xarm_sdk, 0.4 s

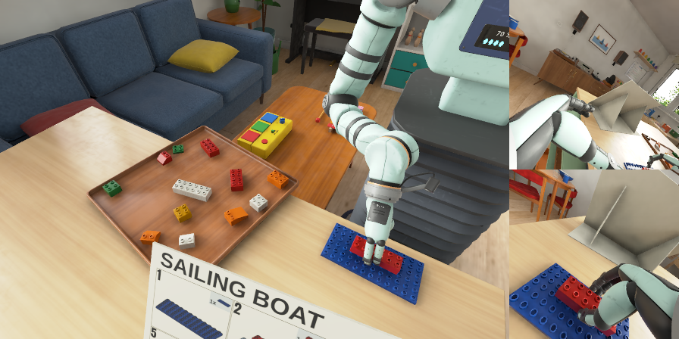R 384 -76 38, 1 23 -97, 100 -2 1, 26, tips 13 21 104, 17 59 105, 4 59 105. L 362 279 153, 10 -98 -16, -99 -11 5, 81, tips 13 10 103, 18 -89 104, 3 -89 105. Base. Camera 754 -138 549, -61 -38 -70, -53 85 0
right.set_servo_cartesian([383.6, -76.4, 38.2, 179.6, -13.1, 89.2])
right.set_gripper_position(271)
right.move_thumb(12.7, 20.5, 104.2)
right.move_index(17.1, 58.5, 105.1)
right.move_middle(3.6, 59.1, 104.9)
left.set_servo_cartesian([361.7, 279.1, 152.5, 163.4, -80.7, -67.2])
left.set_gripper_position(850)
left.move_thumb(12.7, 10.3, 103.3)
left.move_index(17.8, -89.0, 104.3)
left.move_middle(3.4, -89.5, 105.3)
base.move(0.0, 0.0, 0.0)

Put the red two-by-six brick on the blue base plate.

right.set_servo_cartesian([383.3, -76.6, 35.1, 179.6, -13.2, 89.3])
right.set_gripper_position(118)
right.move_thumb(15.7, 48.5, 94.1)
right.move_index(16.8, 39.5, 99.0)
right.move_middle(3.3, 49.3, 101.8)
left.set_servo_cartesian([361.7, 279.0, 152.5, 163.9, -80.6, -67.7])
base.move(0.0, -0.1, 0.0)
